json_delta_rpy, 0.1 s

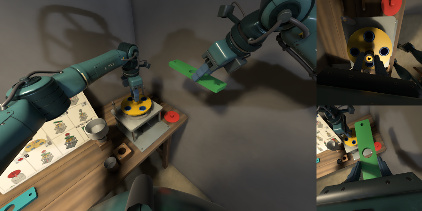R 452 -177 386, 47 28 -83, 49 -87 -1, 47. L 606 53 198, 0 0 -100, -91 -42 0, 30. Base. Camera 112 -8 578, 74 -7 -67, -10 -99 0

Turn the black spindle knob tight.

{"right": {"grip": 0.32}, "left": {"position": {"x": 0.0, "y": -0.5, "z": 0.0}, "rotation": {"roll": 0.1, "pitch": 0.1, "yaw": -11.2}, "grip": 0.21}}
